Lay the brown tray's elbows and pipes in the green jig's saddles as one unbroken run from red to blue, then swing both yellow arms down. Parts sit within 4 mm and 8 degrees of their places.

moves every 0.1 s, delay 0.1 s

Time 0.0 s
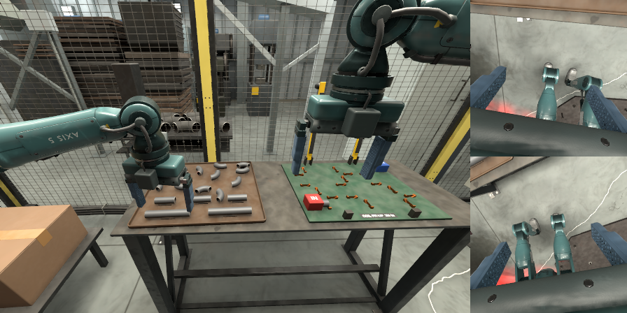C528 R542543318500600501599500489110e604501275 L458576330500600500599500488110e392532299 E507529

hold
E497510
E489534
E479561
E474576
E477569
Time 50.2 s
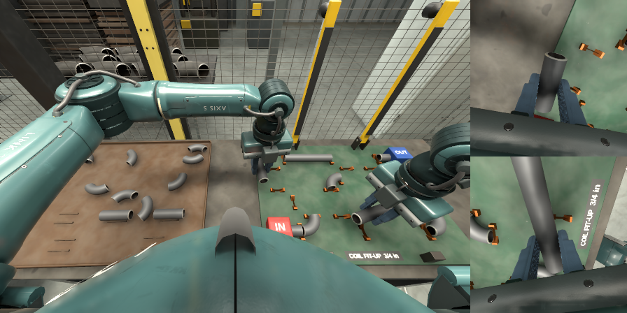C548 R584599294499600501517501402026e635540237 L523600328499600499600501508026e450541317 E500549

R528502490499519499500 L530503507501510499500
R514500495499509499500 L514502505
R504500499
L500500501500500500500
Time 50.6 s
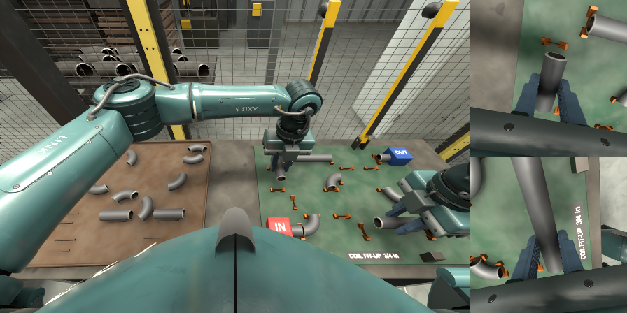C548 R592600291499600500500500400026e634542228 L531601330500600500600500499026e458542316 E500549

hold
R500499500
R500501500 L499501500
R502513500501500499500e500503497 L499514500
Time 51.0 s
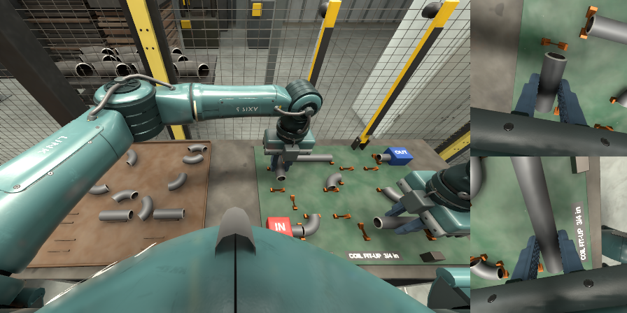C548 R592600291499600500500500400026e634542228 L531601330500600500600500499026e458542315 E500549

R504526499e499503499 L500526501
R504527499 L501527500
R501519499 L500520500
R500511500 L499512500
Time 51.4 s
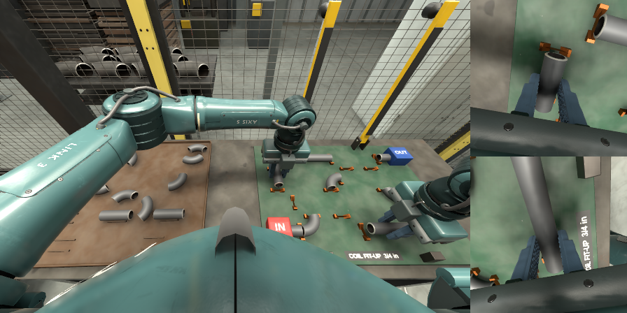C548 R593610291500600501500501400026e634542228 L531610330499600500600501499026e459546315 E500549

R500506500 L499507500
R500503500 L500503500
hold
hold
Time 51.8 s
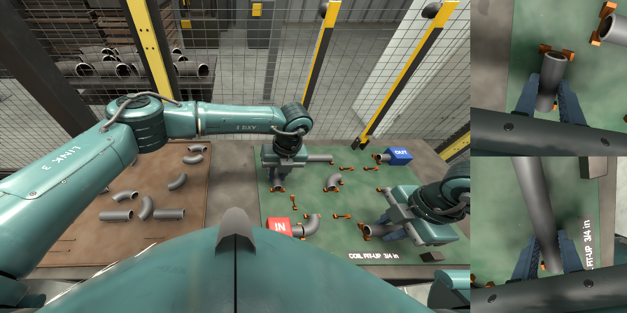C548 R593613291500600501500501400026e634542229 L531613330499600500600501499026e459548315 E500549

hold
R500500500500500500515 L500500500500500500515
hold
hold
hold
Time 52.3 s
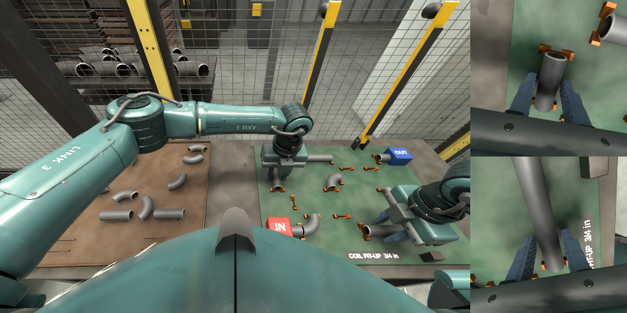C548 R593613291500600501500501400041e635542229 L531613330500600500600500499041e459548315 E500549

R500490500 L500491500
R500474500 L500474500
R488468504 L489467502500499500500
R468476511 L470476505499498500500
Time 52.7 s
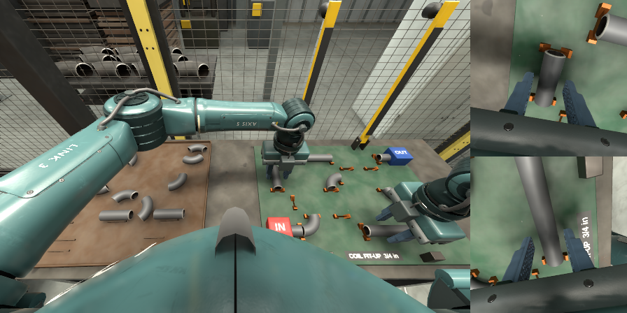C548 R593606291500600501500501400041e634542229 L531607330500600500600500499041e457544316 E500549

R451486518 L455486509499497500500
R446491519 L451492510499496500500
R445493518e486478577 L451493509500496500500
R445495517e477477576 L450494509500496500500
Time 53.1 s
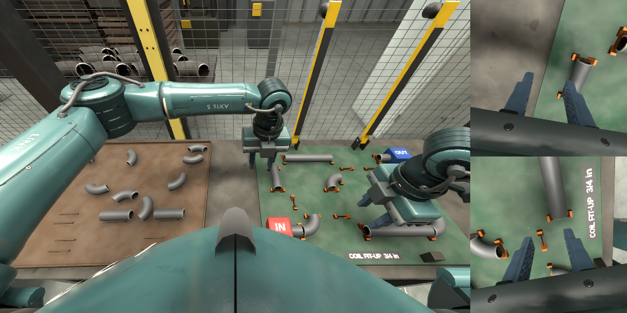C548 R576600297500600501500501400041e635536250 L515601333500600500600500503041e443542317 E500549

R445495517500500500500 L450495509500496501500
R444496515 L450496510500496501500
R443497514 L450497509500497500500
R443497513 L450497509499496500500
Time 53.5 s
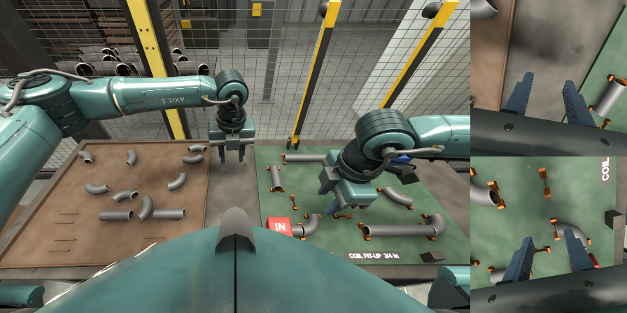C548 R552598304500600501501501400041e622528281 L494599337500600500600500509041e424540315 E500549

R442497510e448491549 L450498509499496500500
R443499508501499500500e445493543 L450499510500496501500
R442500506e444496537 L450500510500496501500
R442501504e442500531 L450501509500497500500
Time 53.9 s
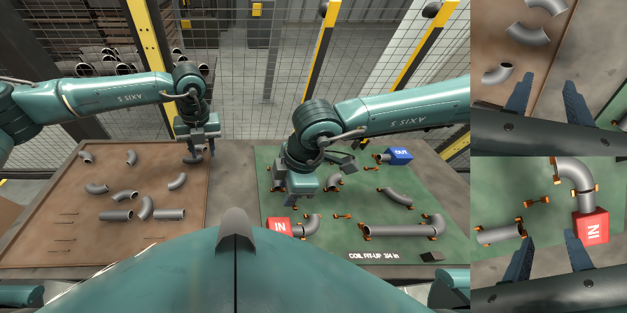C548 R528597308500600501501501400041e601524302 L474598340500600500599500514041e407539308 E500549

R442501502e443500524 L451502509500497500500
R442502499 L450502509500496500500
R442503497500499501500 L450503509500496500500
R442504495 L451503509500496500500
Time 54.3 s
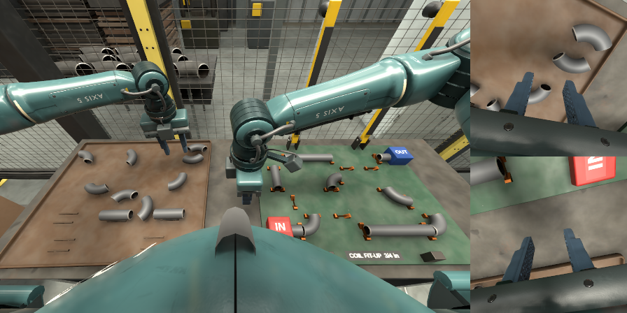C548 R500597308500600501501501400041e570525315 L450598345500600500598500520041e391539297 E500549

R442505494 L451505510500496500500
R443505493 L451505510500496500500
R443506491 L450506509500496501500e485497483
R442506490501499501500 L451506509500496501500
